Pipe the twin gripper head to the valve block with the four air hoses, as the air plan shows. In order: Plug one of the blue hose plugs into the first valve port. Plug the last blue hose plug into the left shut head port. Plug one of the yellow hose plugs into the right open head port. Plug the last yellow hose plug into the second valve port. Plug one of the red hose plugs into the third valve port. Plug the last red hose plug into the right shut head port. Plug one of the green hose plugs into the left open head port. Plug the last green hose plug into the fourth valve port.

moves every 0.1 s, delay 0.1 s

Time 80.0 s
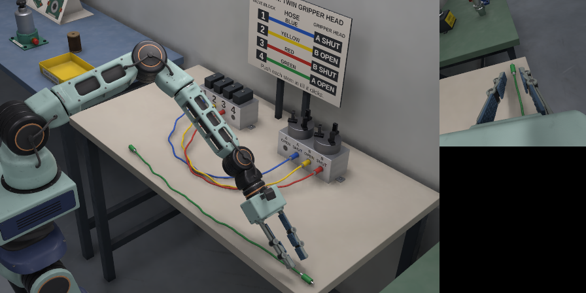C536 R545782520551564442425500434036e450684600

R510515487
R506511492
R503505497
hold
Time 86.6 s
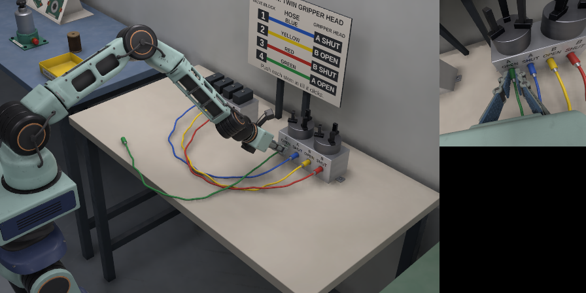C536 R545780641558564550565500424014e442673605

hold
hold
R499499499500501500521
hold
hold
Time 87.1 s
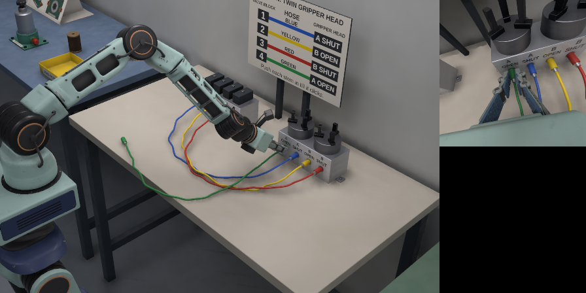C536 R545780641559563550565500424015e442673606

R500500501
hold
hold
hold
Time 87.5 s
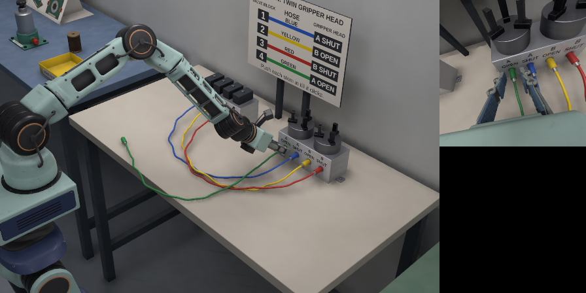C536 R545779641559563550565500424035e442673606

hold
R494491495
R486482490500499500500
R475476489501497500500
R465477490501496501500
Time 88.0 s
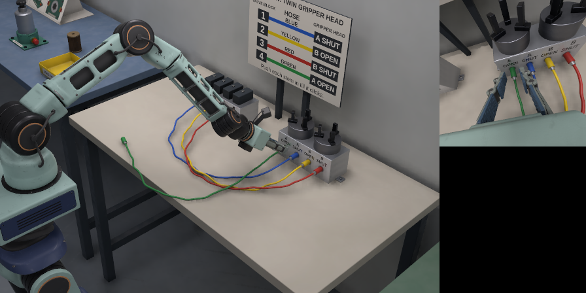C536 R542776639559563550565500424035e440668605

R456484497502492502500
R450492503503488502500
R449499507503486503500
R448501509503486503500
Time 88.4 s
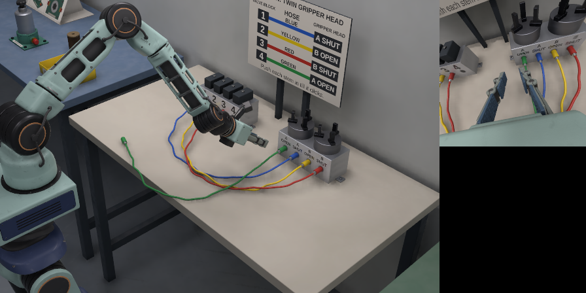C536 R523768637552562558573503432035e433656604

R447502510503485503500
R446502510502484503500
R446502509501484502500
R447502509501483502500
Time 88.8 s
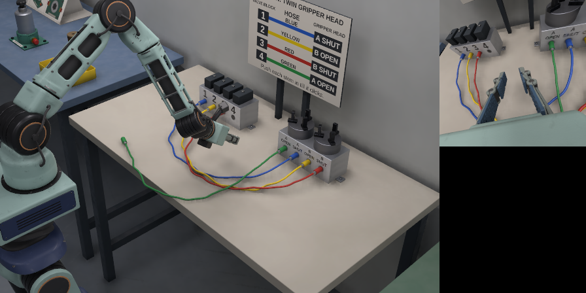C536 R501769641536562570586508449035e430652603

R446502510500482502500
R447502509499482501500
R447502509499482500500
R447502509499481500500
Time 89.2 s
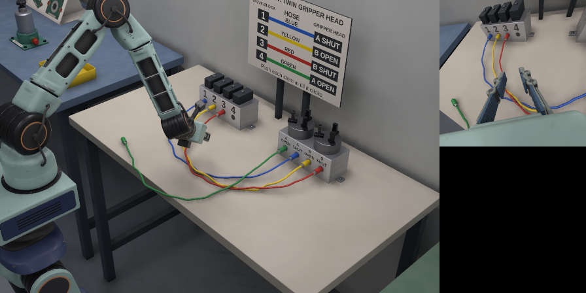C536 R478769644517562576595509471035e426649603

R449502509498481499500
R448502509498480499500
R449501508498480498500
R452502507498481497500
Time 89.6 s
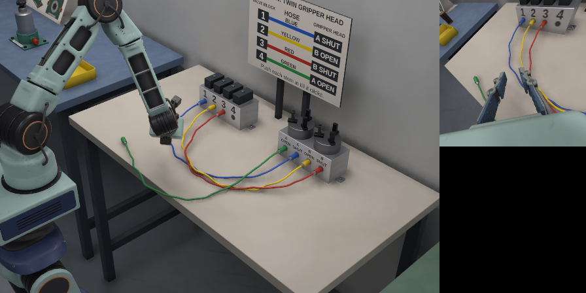C536 R455770648497564577600507499035e421646605

R452502507498481497500
R453503508499482497500
R457507509499485498500
R462512510499489498500
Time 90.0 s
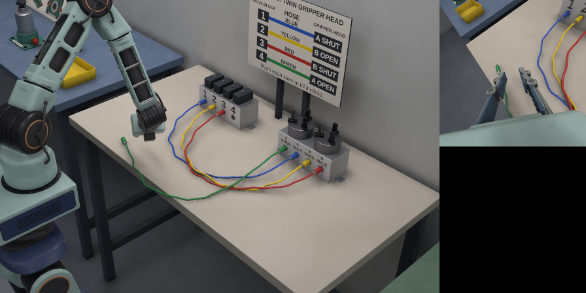C536 R433771652479567572596501527035e414644608

R474515510499494499500
R486516508500497500500
R495510504
hold
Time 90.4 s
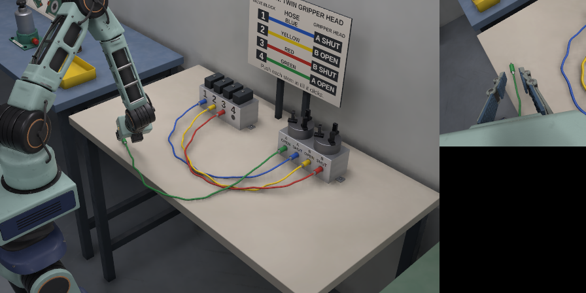C536 R421777656473568568593500537035e411647613

hold
hold
R498506507
R494513515500500500491
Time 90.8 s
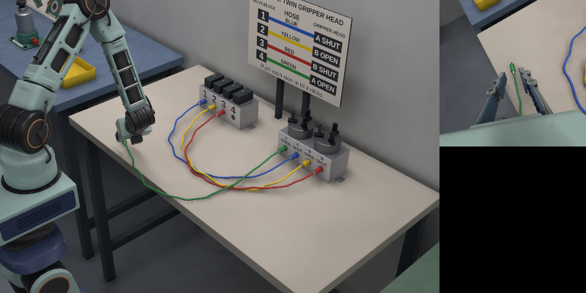C536 R421778656472567569593500537035e412648614

R492517519
R493517518
R494515513e495514513
R496511508
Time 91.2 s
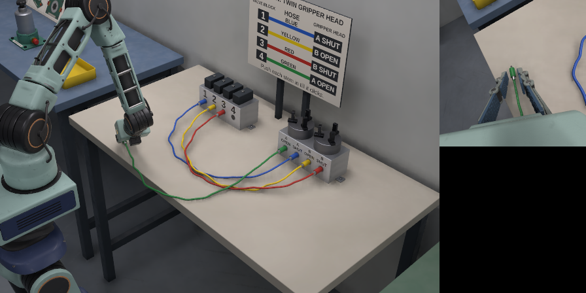C536 R418784663472567569593500537026e411654619

R498506504
hold
hold
R500500501500500500490
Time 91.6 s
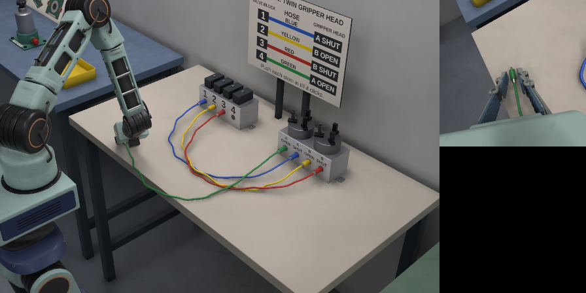C536 R417787665472567569593500537026e410657621

R500500501500500500490
R500500500500500500476
hold
hold
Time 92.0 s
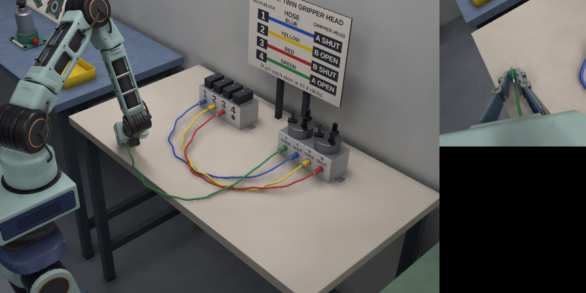C536 R417787666472567569593500537015e410657621

hold
hold
hold
R501490501
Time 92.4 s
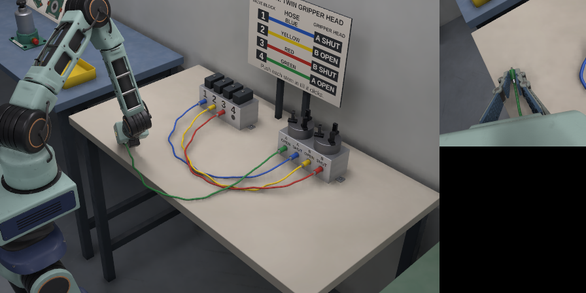C536 R417787665472567569593500537014e410657621

R503479501499502500500
R510470501499506500500
R517469502499511499500
R527476504498514499500
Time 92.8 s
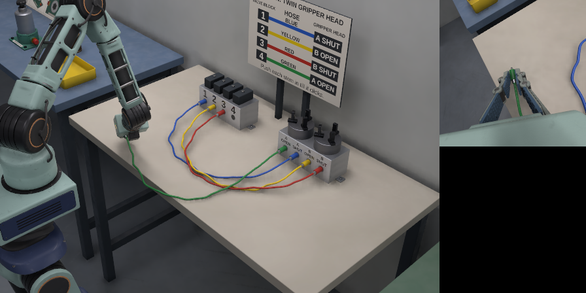C536 R419779666476568569594500533014e408649617

R534486506498516500500
R538495507498518500500
R539499506498518499500
R538500505499518499500
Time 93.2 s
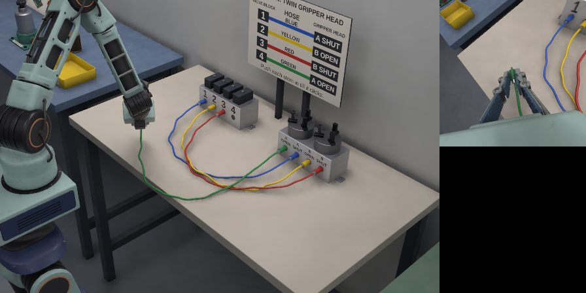C536 R433772668492570571600501510014e405642612

R539501505499518500500
R539501506499518500500
R539500506500518499500
R539500505500518499500
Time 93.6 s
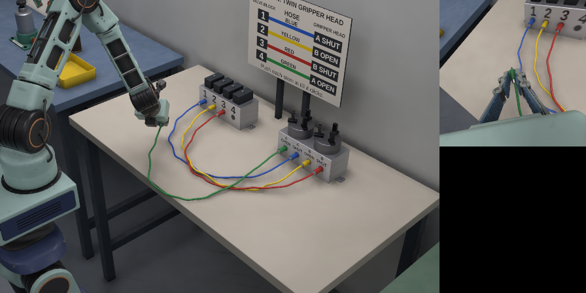C536 R450773671511571569599501483014e406643613

R538501505500517499500
R539501506501518499500
R538500506501518499500
R539500506501518498500
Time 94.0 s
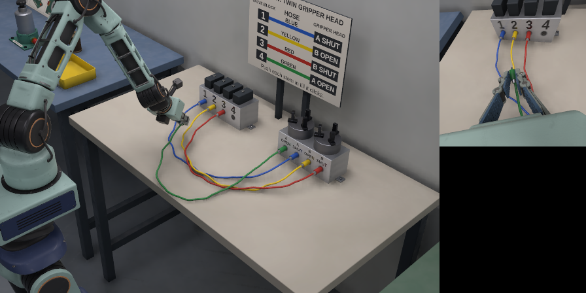C536 R467773673529571564591501458014e406647615

R539501507501518498500
R538504508502518498500
R537507510502517498500
R533513514501513498500
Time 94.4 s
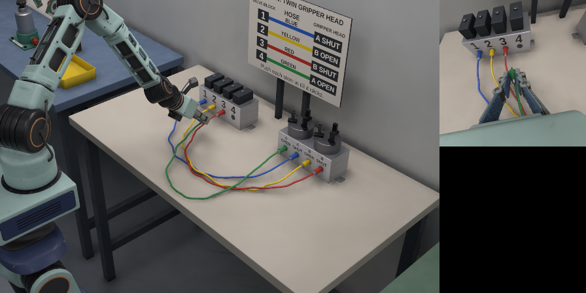C536 R484774676546569555576501435014e406653620

R527517517500509498500
R521513516
R514506513
R507502506
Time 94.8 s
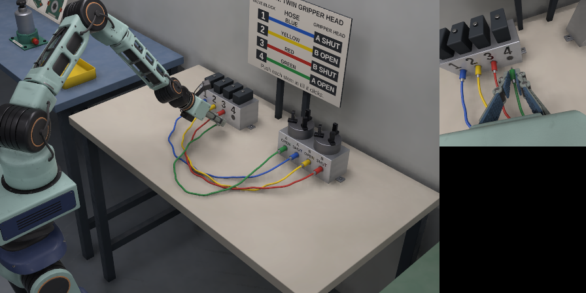C536 R497780683555568548566500425014e407664627

hold
hold
R503498503
R506497505
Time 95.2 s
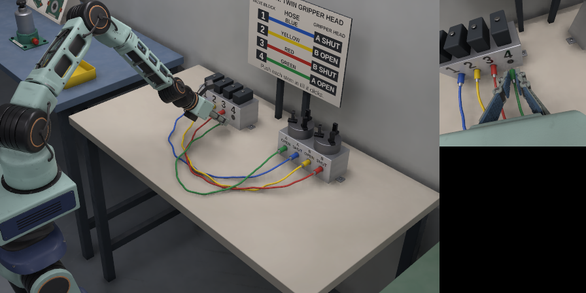C536 R499780684555568548566500425014e409666627

R507498506
R506499506501499500500
R506500505
R505500505
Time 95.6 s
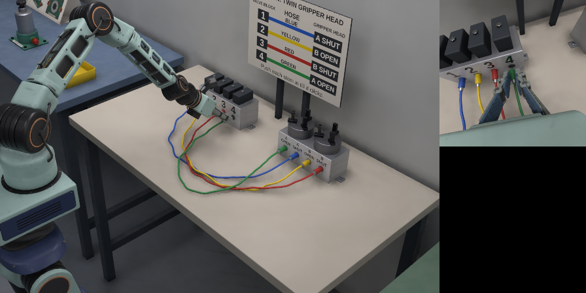C536 R502779687555568549566500425014e411666626

R505499506
R506499507
R507499508
R508499508
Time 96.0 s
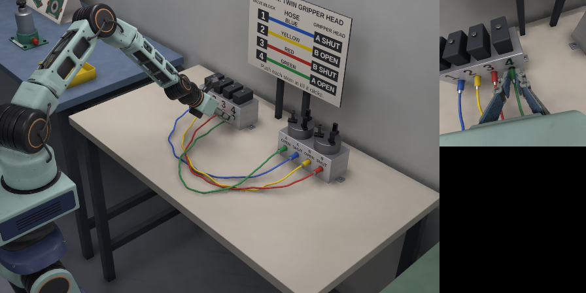C536 R503779688555568548566500425014e413667626

R509499509
R509498510
R507498508
hold
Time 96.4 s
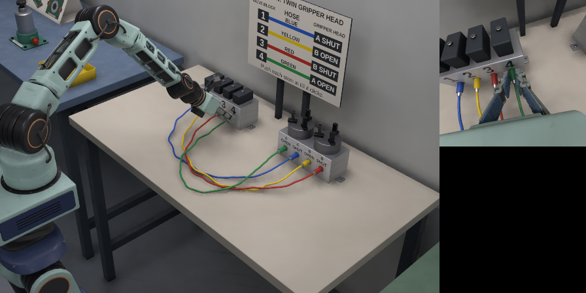C536 R504779689554569548566500425014e415667625

hold
R504498505
R502498503
R500499502
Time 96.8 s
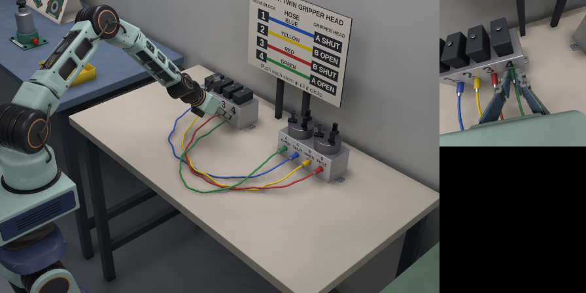C536 R504779688554569548566500425014e415667625

R499499501
R499499500
hold
hold
R499499500500500500521
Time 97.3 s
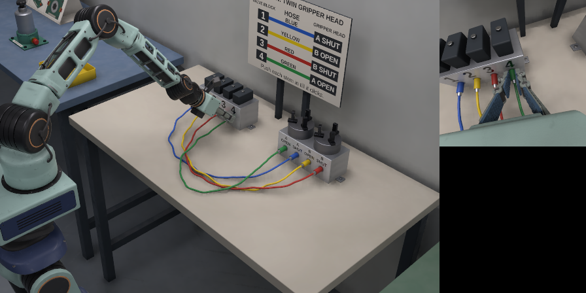C536 R504780688555568549567500425014e413668626

hold
hold
hold
R500500500
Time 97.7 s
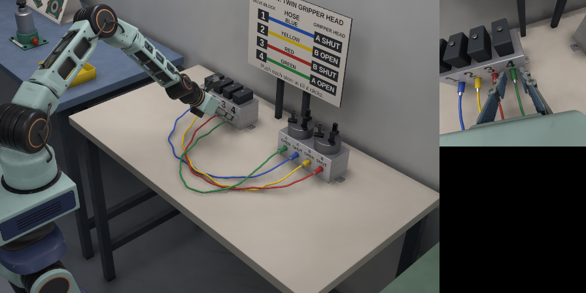C536 R504779689555568549567500425035e413667626

hold
R497495497
R492488493
R486478488
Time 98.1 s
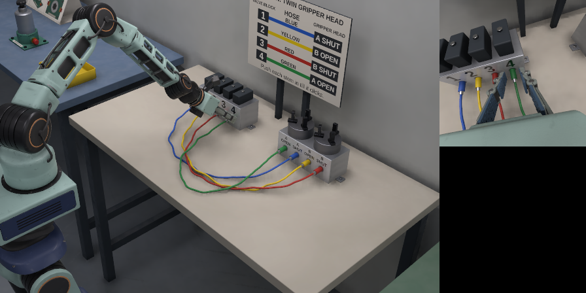C536 R503778688555568549567500425035e413666626

R480470482
R476466479e480461484
R475465477
R476467477
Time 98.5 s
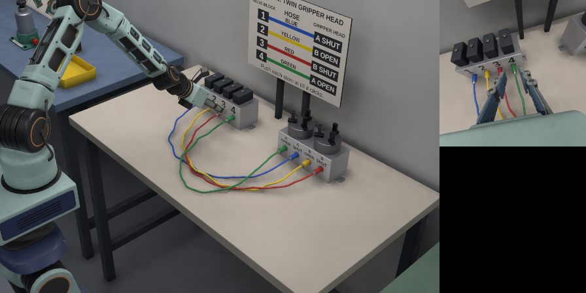C536 R494765680555567549567500425035e405653621

R475470478
R479476482
R485481486
R491489491
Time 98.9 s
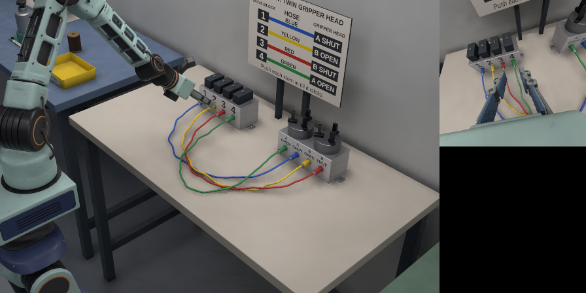C536 R484752671555567549567500425035e396639613

R496496497
R500499500
hold
hold
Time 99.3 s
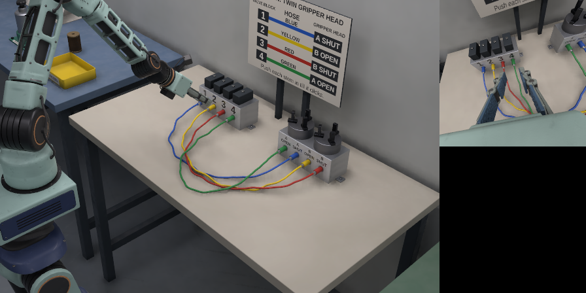C536 R482750669555568549567500425035e393636610

hold
hold
hold
hold
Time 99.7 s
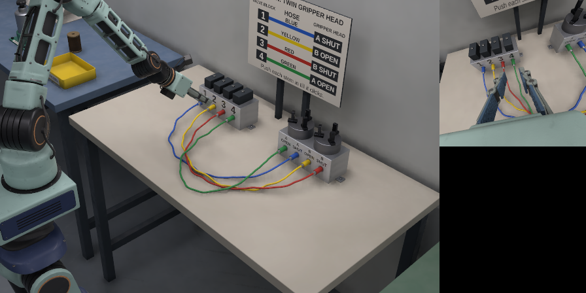C536 R482750669555568549567500425035e393636610

hold
hold
hold
hold
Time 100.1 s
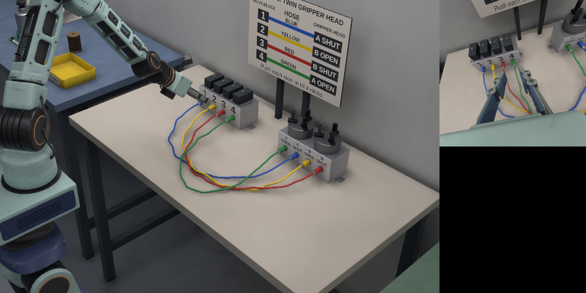C536 R482750669555568549567500425035e393636610

done
